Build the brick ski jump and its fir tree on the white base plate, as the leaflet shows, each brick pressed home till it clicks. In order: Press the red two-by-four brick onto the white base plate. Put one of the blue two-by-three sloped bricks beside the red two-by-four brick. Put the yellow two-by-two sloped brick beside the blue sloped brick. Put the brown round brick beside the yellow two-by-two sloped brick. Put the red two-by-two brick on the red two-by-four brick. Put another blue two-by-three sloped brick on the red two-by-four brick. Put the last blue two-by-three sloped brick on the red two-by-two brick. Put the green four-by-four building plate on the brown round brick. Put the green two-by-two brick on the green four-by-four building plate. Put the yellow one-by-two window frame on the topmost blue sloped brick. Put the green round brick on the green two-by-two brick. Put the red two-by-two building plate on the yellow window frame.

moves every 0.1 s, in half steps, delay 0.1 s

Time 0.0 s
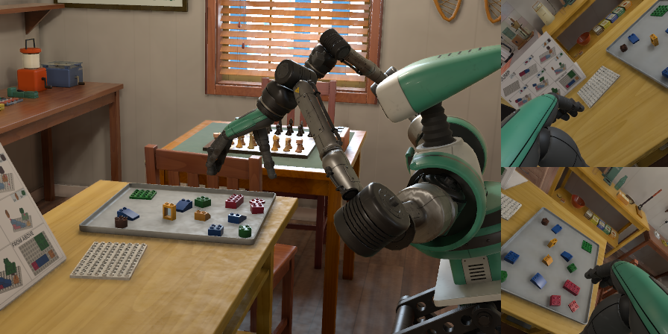C515 R525591709500600500405500530096t515488623i521606624m504606625r487607622l472604602e600577762 L497595606501600500595499469096t515512623i521394624m504394625r487393622l472396602e549595535

hold
R503494499 L503494499
R503484499e494496499 L503484499e498494503
R503472499e492488498 L503472499e498482503
R505460498501500503500e497476496 L503460499501500503500e503468502
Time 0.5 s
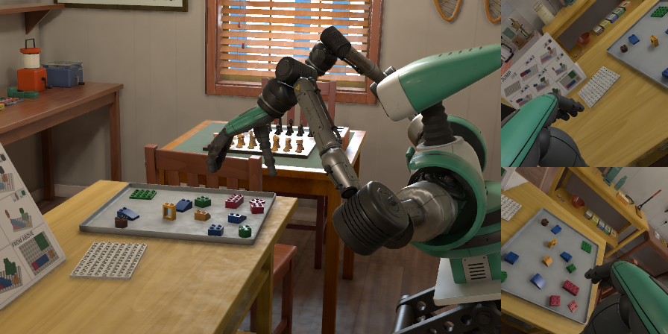C515 R525588709500600500405500530096t515488623i521606624m504606625r487607622l472604602e599577761 L498593606501600500595499469096t515512623i521394624m504394625r487393622l472396602e548595535

R505452498e498470495 L505454498e500464504
R503450499e498464492 L504450500e498464508
R500452500e502460492 L500452500e501458507
R499458502e504462493 L498456499e504458505
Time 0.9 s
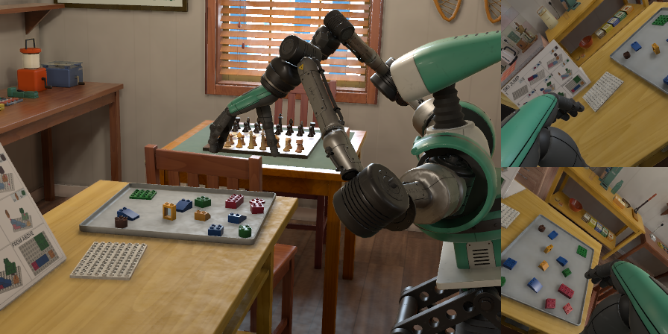C515 R526578708499600500405499530096t515488623i521606624m504606625r487607622l472604602e599570760 L499582606500600500595500470096t515512623i521394624m504394625r487393622l472396602e548588536

R500460500e504464493 L500460500e503462504
R500464500e506466494 L500466500e504468505
R500470500e505470496 L500470500e503470502
R500466500e505466496 L500464500e503466502
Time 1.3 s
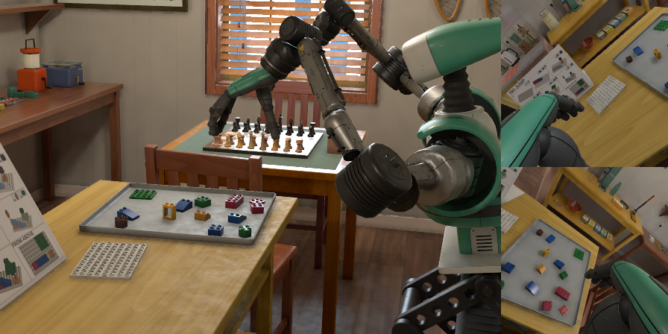C515 R526570709499600500405499530096t515488623i521606624m504606625r487607622l472604602e600562759 L498574606500600500595500470096t515512623i521394624m504394625r487393622l472396602e549579537

R500460500e506460494 L500458500e505460503
R500456500e506458494 L500458500e505458503
R500458500e506458494 L502458501e505458503
R500456500e506456494 L499456502e502458505
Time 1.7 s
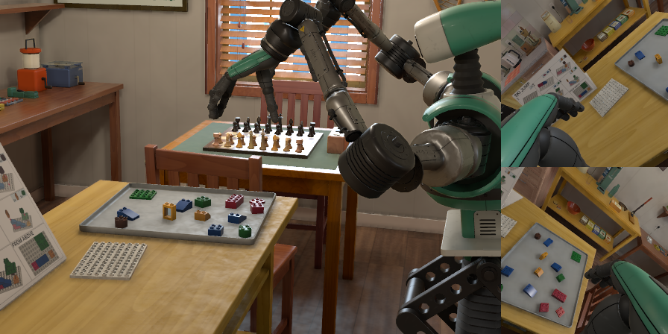C515 R526561708499600500405499530096t515488623i521606624m504606625r487607622l472604602e601554757 L498566606500600500595500469096t515512623i521394624m504394625r487393622l472396602e550571538

R499456502e504456493 L497456501e501458507
R499456502e504456493 L498456499e502460505
R499456502e504458493 L500456500e502460505
R499462502e501462494 L500462500501500498500e501466507
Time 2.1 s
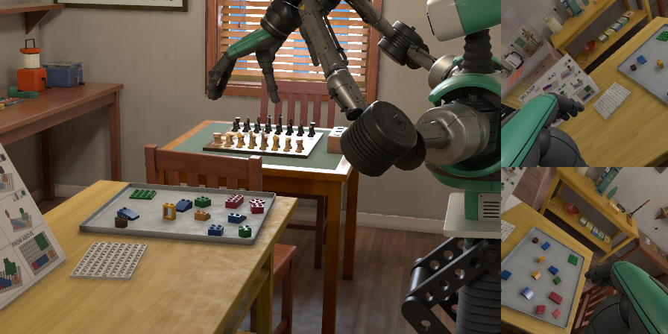C515 R526551709499600500405499530096t515488623i521606624m504606625r487607622l472604602e602545756 L498556606500600500595500469096t515512623i521394624m504394625r487393622l472396602e550563539

R497464501499500497500e501464494 L499464502e498468508
R497466501e501466494 L497466501e500472509
R498472499e502470497 L497472501498500499500e499474506
R500478500e503476499 L499480502e503478504
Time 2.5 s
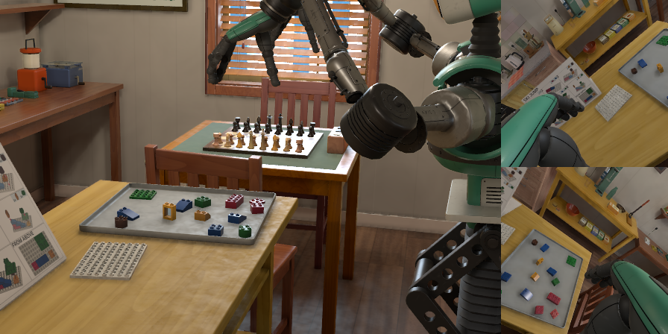C515 R525543709500600500405500530096t515488623i521606624m504606625r487607622l472604602e602536755 L498548606501600500595499469096t515512623i521394624m504394625r487393622l472396602e550554541

R500490500 L500490500e501490503
L500498500e498502503
hold
hold
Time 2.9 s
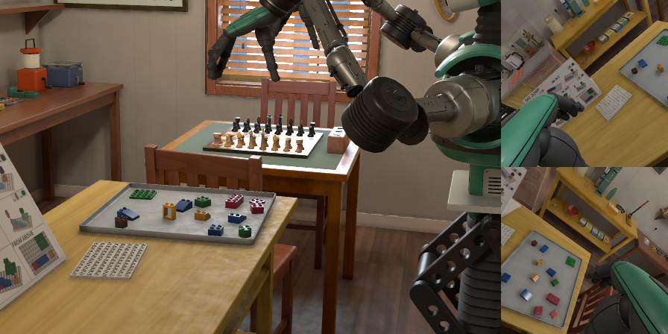C515 R526542709500600500405500530096t515488623i521606624m504606625r487607622l472604602e603534755 L498547606501600500595499469096t515512623i521394624m504394625r487393622l472396602e550553541

L500496500
hold
B502500505
R502498501 B506499515
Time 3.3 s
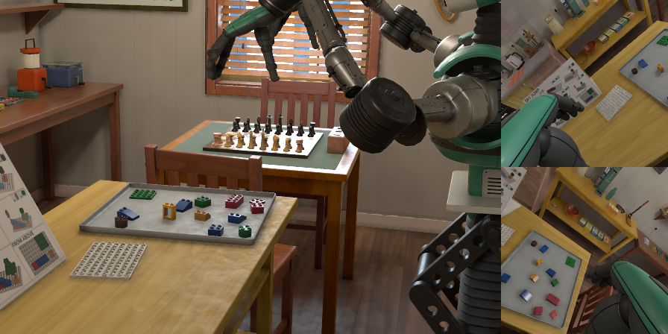C515 R525542709500600500405500530096t515488623i521606624m504606625r487607622l472604602e602534755 L497547606501600500595499470096t515512623i521394624m504394625r487393622l472396602e550553542

B512499529
B517499542
B522499554
B526498563
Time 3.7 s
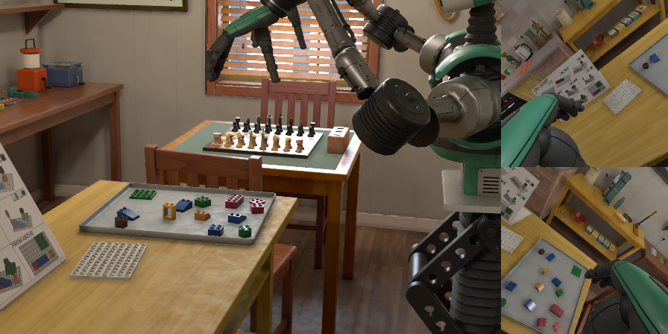C515 R514542701500600500402500521096t515488623i521606624m504606625r487607622l472604602e590534754 L497547596501600500598499479096t515512623i521394624m504394625r487393622l472396602e553553538

B529498570
B531498574
B531499576
B531499575
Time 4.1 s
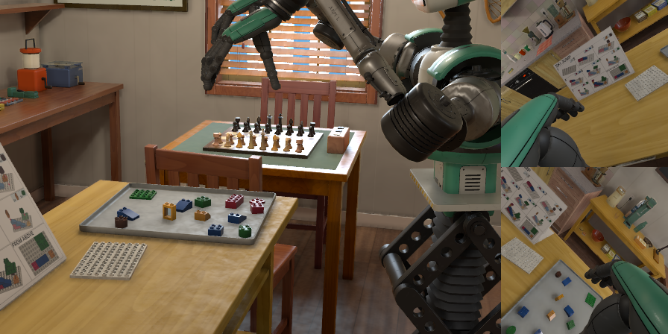C515 R492542680500600500400500500096t515488623i521606624m504606625r487607622l472604602e556534748 L497547573501600500600499500096t515512623i521394624m504394625r487393622l472396602e564553529

B529499570
B526498563
B522498554
B518499544
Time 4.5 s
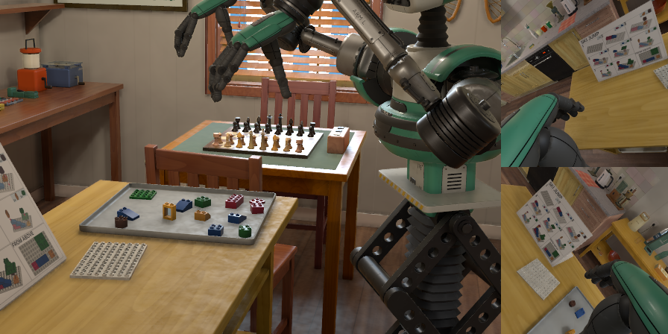C515 R475542655501600500402501480096t515488623i521606624m504606625r487607622l472604602e524534735 L501547551501600501598499520096t515512623i521394624m504394625r487393622l472396602e577553522

B512499531
B506499517
hold
hold
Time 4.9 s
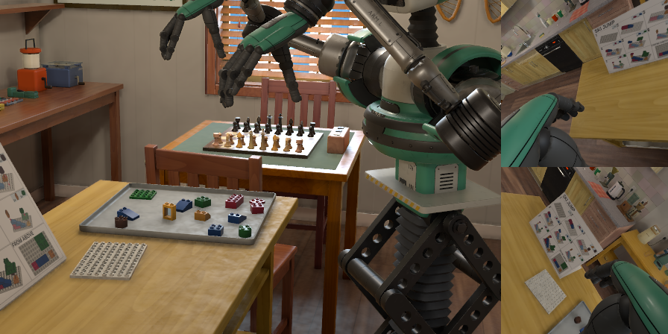C515 R470542644500600500404501472096t515488623i521606624m504606625r487607622l472604602e510534726 L504547543501600501596499527096t515512623i521394624m504394625r487393622l472396602e584553519

hold
hold
hold
hold
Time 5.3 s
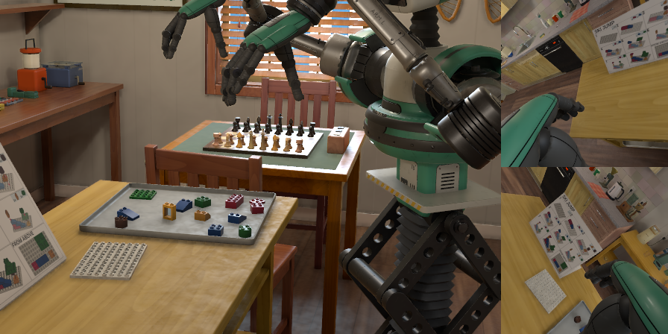C515 R471542645500600500404500472096t515488623i521606624m504606625r487607622l472604602e510534726 L505547544501600500596499527096t515512623i521394624m504394625r487393622l472396602e584553519

hold
hold
hold
R501502498498500499500
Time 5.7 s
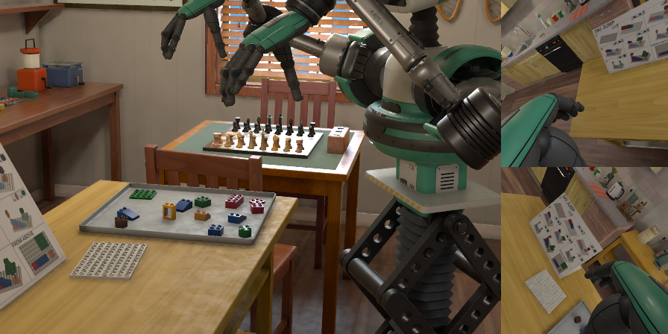C515 R471542645500600500404500472096t515488623i521606624m504606625r487607622l472604602e510534726 L505547544501600500596499527096t515512623i521394624m504394625r487393622l472396602e584553519

R503508490491500495500
R505514482482502488500
R510520474474504481500e500516509
R515522465464506473500e500520512
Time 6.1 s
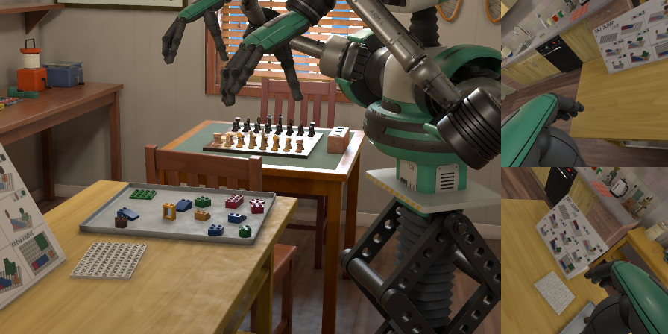C515 R472544642506599491404504473096t515488623i521606624m504606625r487607622l472604602e509536727 L505547544501600500596499527096t515512623i521394624m504394625r487393622l472396602e584553519

R521524459456510464500e502526517
R523522454447516455500e503534520
R528514449440520446500e505536523
R528504449436526435500e507540524
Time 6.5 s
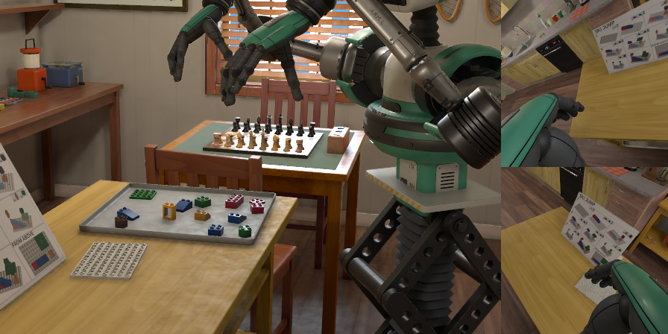C515 R478549631531585458405523477096t515488623i521606624m504606625r487607622l472604602e510541730 L505547544501600500596499527096t515512623i521394624m504394625r487393622l472396602e584553519

R523488454431532423500e511544529
R514476462427538409500e512548527
R497462476427542396500e518548533
R474454493427546384500e524546536
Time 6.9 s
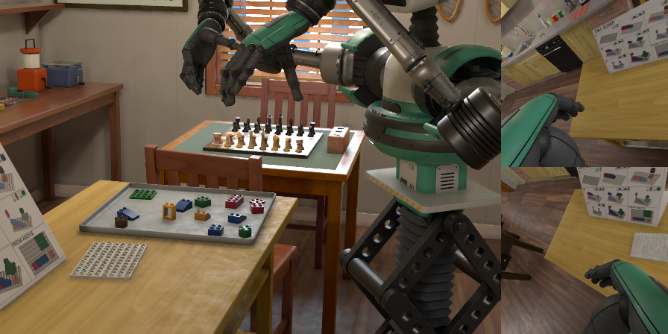C515 R483543620550526417428565477096t515488623i521606624m504606625r487607622l472604602e511550735 L505547544501600501596499527096t515512623i521394624m504394625r487393622l472396602e584553519

R447452514426550374500
R421462536425552363500
R395480561425550355500
R377508585425550351500
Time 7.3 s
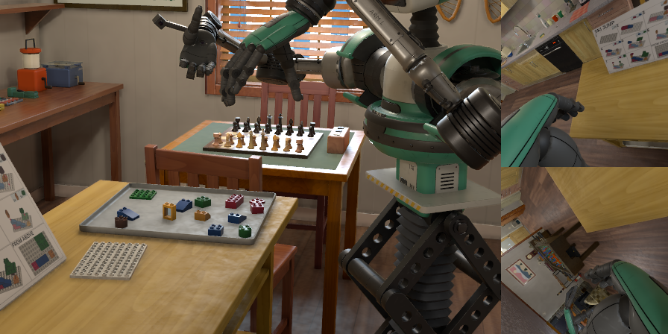C515 R468531624501449414493586449096t515488623i521606624m504606625r487607622l472604602e517560742 L505547544501600501596499527096t515512623i521394624m504394625r487393622l472396602e584553519

R367544605423552350500
R369580622420554348500
R382616634418556352500
R406644640415560359500
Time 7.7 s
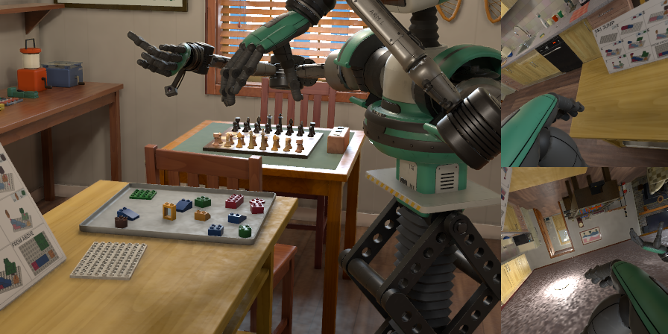C515 R437543649416463461533523408096t515488623i521606624m504606625r487607622l472604602e525565750 L505547544501600501596499527096t515512623i521394624m504394625r487393622l472396602e584553519

R437664639418564368500e540512527
R466670632423566379500e535500524
R492662621426568395500e531496522
R516656607432570408500e525500516
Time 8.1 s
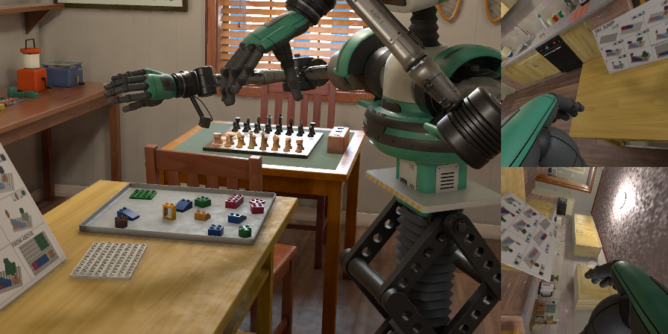C515 R425585682415552506467455417096t515488623i521606624m504606625r487607622l472604602e535567757 L505547544501600500596499527096t515512623i521394624m504394625r487393622l472396602e584553519

R533642594440572419500
R543626583448572428500
R551610574456568439500
R556596563465564448500
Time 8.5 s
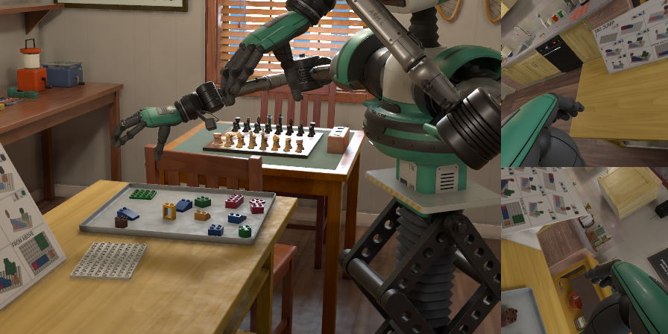C515 R433612698454588511417462460096t515488623i521606624m504606625r487607622l472604602e538567759 L505547544501600500596499527096t515512623i521394624m504394625r487393622l472396602e584554519

R559580555472560455500
R556566547477554462500
R549552539482546470500
R540540531489538475500
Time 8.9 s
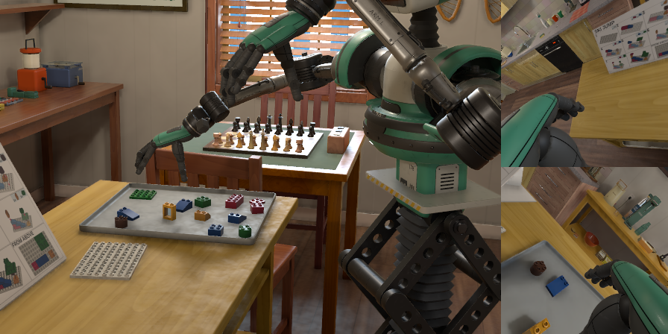C515 R446629710487599504401487505096t515488623i521606624m504606625r487607622l472604602e541566761 L505547544501600500596499527096t515512623i521394624m504394625r487393622l472396602e584554519

R531528522494528483500
R522518514497518489500
R512510507499510493500
hold
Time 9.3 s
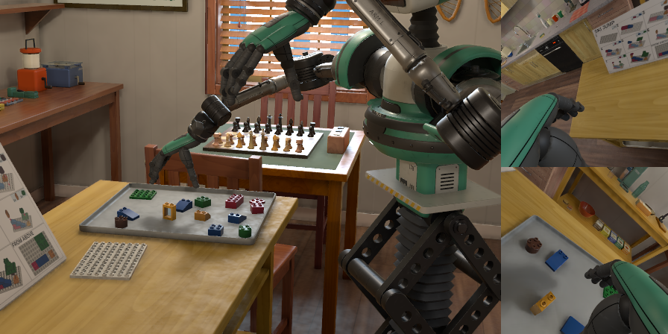C515 R453634714499600500403499523096t515488623i521606624m504606625r487607622l472604602e542566761 L505547544501600500596499527096t515512623i521394624m504394625r487393622l472396602e584554519

hold
R500498500
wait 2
Ri499500500m500487500r500495501
Ri496500500m500461491r500472499l501485506
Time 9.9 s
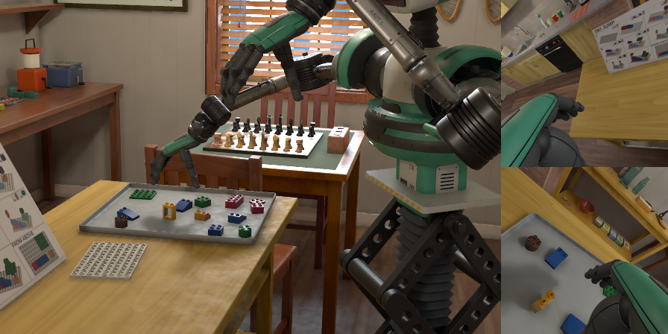C515 R453634714500600500403500524096t515488623i521606624m504606625r487607622l472604602e542566761 L505547544501600500596499527096t515512623i521394624m504394625r487393622l472396602e584554519

Ri495500500m501444468r501441477l505454502
Ri496500500m502456454r502443452l507438477
Rm502480462r504470449l505456453
Rl502485461
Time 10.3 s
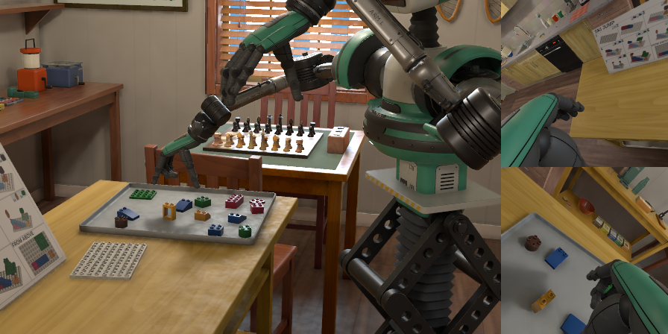C515 R453634714500600501403500524074t515488623i516605624m505548594r489546597l476555602e542566761 L505547544501600500596499527096t515512623i521394624m504394625r487393622l472396602e584554519

Rl501500480
Rm500500498
R502498501t500504501i500491501r500500499l501500497
R509492505t500510501i500485501
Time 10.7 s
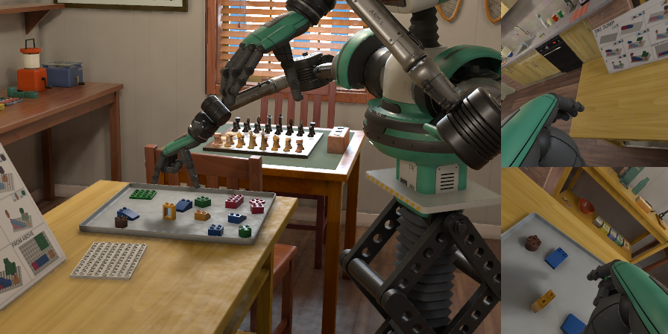C515 R453634714500600501403500524072t515488623i516605624m506544575r490540567l479539561e542566761 L505547544501600500596499527096t515512623i521394624m504394625r487393622l472396602e584554519

R521490512t500512501i500485501
R544496524500502500500t500513500i500487500
R565506536498504499500t500512500i500487500
R582512546498506499500t499512500i499494500
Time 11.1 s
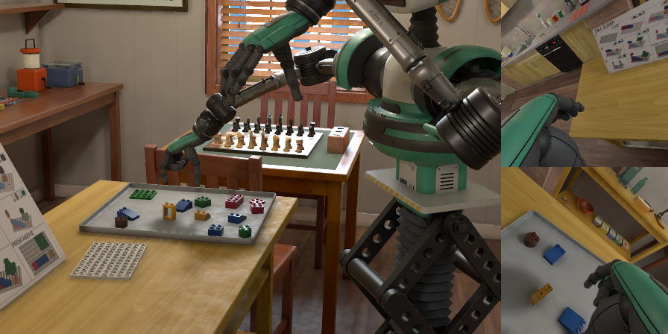C515 R457633717500600501403500525049t515501624i516587625m506544574r490540566l479539560e545561764 L504547544501600500596499527096t515512623i521394624m504394625r487393622l472396602e584554519

R591516550500506500500t500512500i500495500
R594516552500504500500t500505500i500494500e544398499
R591514550500504500500t500498500i500499500
R580512545t500502500i500499500
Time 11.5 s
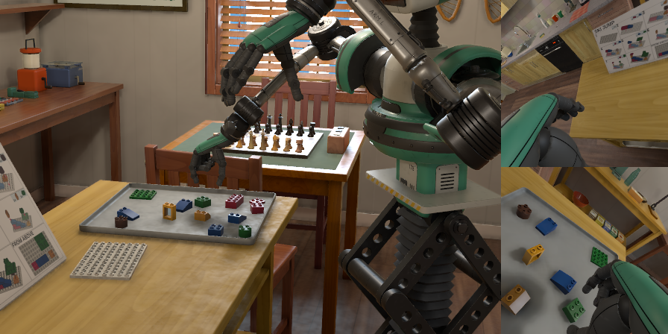C515 R479637729500600500404500529031t515514624i515576625m506544574r490540566l479539560e557536765 L505547544501600500596499527096t515512623i521394624m504394625r487393622l472396602e584553519

R564510538499504497500t501510499i501490499m500500499r500500499l500500499
R543508526t500501500i499500500m500499500r499500500l499500500
R524506514t499500500i500503500r500500501l500500501
R510502506500500500500t499498500i499505500m500500501r500500501
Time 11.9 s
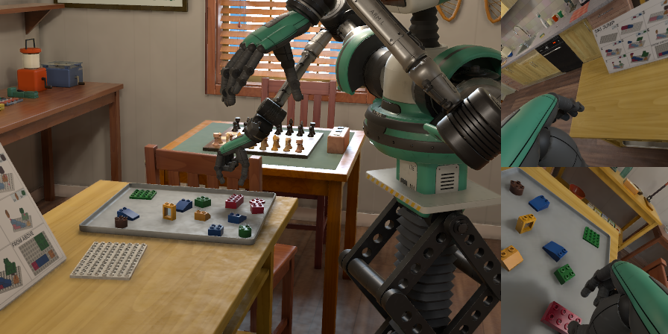C515 R490638735500600500405500531024t515519624i516571625m506544574r490540565l478539559e561530764 L505547544501600500596499527096t515512623i521394624m504394625r487393622l472396602e584554519

Rl501500500
hold
hold
R500512496
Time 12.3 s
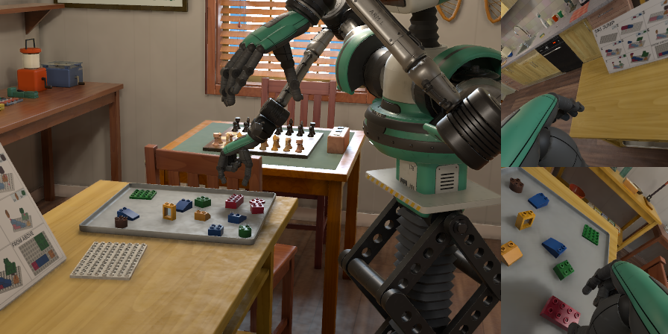C515 R491639736500600500405500531028t515517624i515576625m506543575r490540566l479539560e562529764 L505547544501600500596499527096t515512623i521394624m504394625r487393622l472396602e583554519

R501524494
R502540492
R502548492503502499500t500503500i500498500
R504544493t500505500i500496500
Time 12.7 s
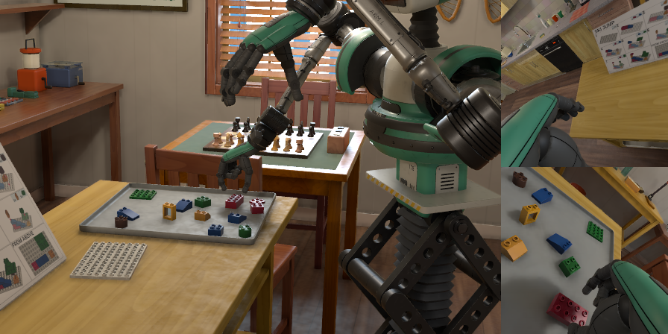C515 R492645734500600500405500531028t515517624i515576625m506543575r490540566l479539560e560533765 L505547544501600500596499527096t515512623i521394624m504394625r487393622l472396602e584553519

R501530498i500496500 L500500500
R500516500t500504500i500496500
Rt500503500i500496500
Rt500503500i500496500
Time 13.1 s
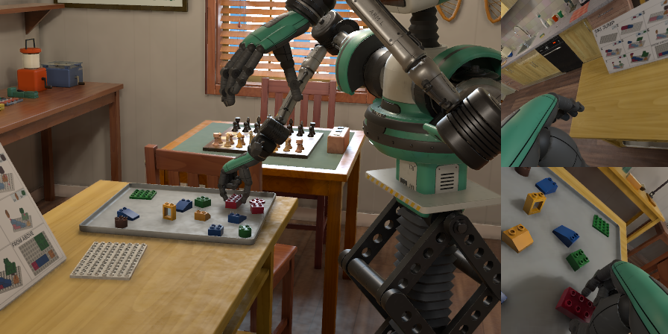C515 R492651734500600501405500532020t515522624i515572625m506543575r490540566l479539560e557540766 L504547544501600500596499527096t515512623i521394624m504394625r487393622l472396602e584554519

Rt500503500i500496500
Rt500504500i500496500
Rt500499500i500501500
Rt501507498i501492498m500500498r500500499l500500499
Rt501516496i502484496m500500497r500500497l500500497
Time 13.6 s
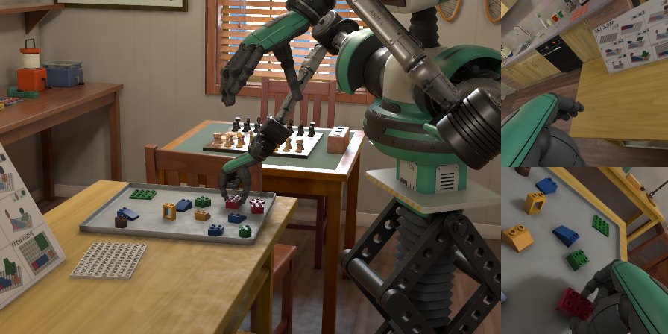C515 R492651734500600501405500532017t515524624i515569625m506543575r490540566l479539560e557540766 L505547544501600500596499527096t515512623i521394624m504394625r487393622l472396602e584554519

Rt502522493i503478493m500500497
Ri503480494m500500497r500500497l501500497
Rt502522493i503479493m500500497r500500497
Rt502521494m500500497r500500497l501501498
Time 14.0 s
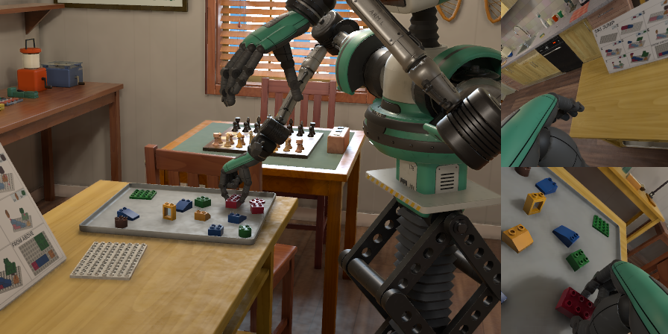C515 R492651734500600501405500532014t515527624i515567625m507544570r490540562l479539556e557540766 L505547544501600500596499527096t515512623i521394624m504394625r487393622l472396602e584554519

Rm500500497r500500497l500500498
hold
Rm500500497r500501497l500500498
R500498500
R500488500m500500497r500501498l500501498
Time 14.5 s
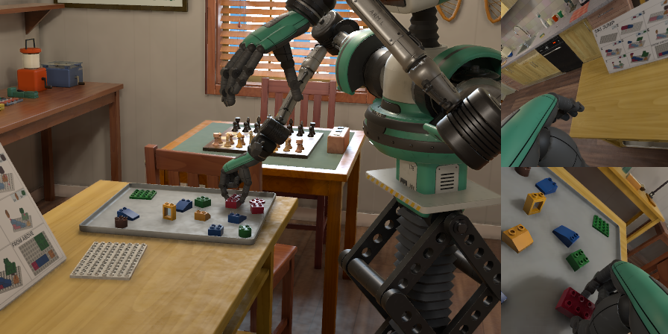C515 R492651734500600501405500532014t515526624i515567625m507544566r490540559l479539554e557540766 L505547544501600500596499527096t515512623i521394624m504394625r487393622l472396602e584554519

R499474497
R493458487m500501498r499501499l500501499
R486448472
R469458444500498500500
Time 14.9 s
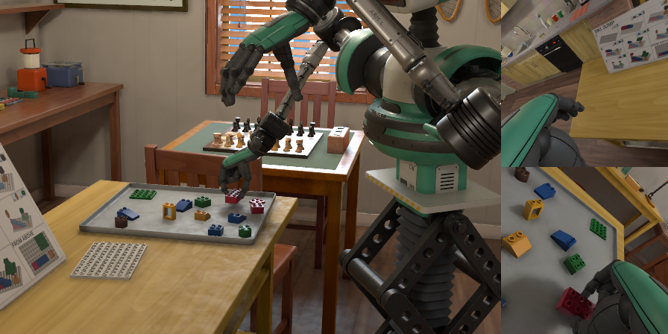C515 R491646733500600501405500532014t515526624i515567625m507544563r490541557l478540552e559537766 L505547544501600500596499527096t515512623i521394624m504394625r487393622l472396602e584554519

R457476417r500501499l500501499
R449492403498498499500
R445500401500496500500
R445504401
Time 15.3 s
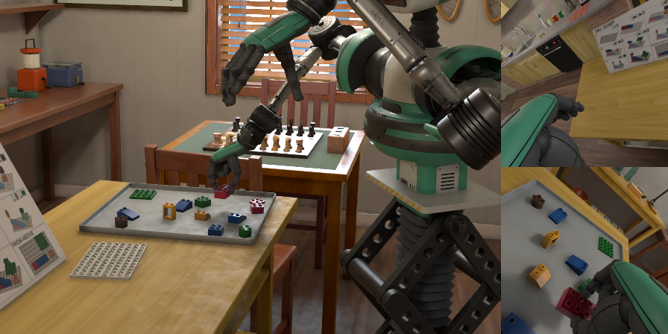C515 R483640717501600501405500530014t515526624i515567625m507545563r490542556l478542551e553546766 L505547544501600500596499527096t515512623i521394624m504394625r487393622l472396602e584554519

R447504402499498502500
R449502403499496502500
R450502401500496500500
R448502400500496500500
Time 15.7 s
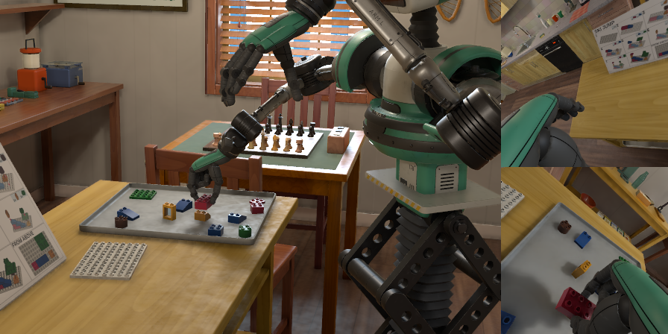C515 R472640697500600501404500528014t515526624i515567625m507545563r490543556l478542551e541571760 L505547544501600500596499527096t515512623i521394624m504394625r487393622l472396602e584554519

R448502400500494500500
R448504400499492502500e443556418
R448504400501492503500e445542414
R447502402501492503500e447532409
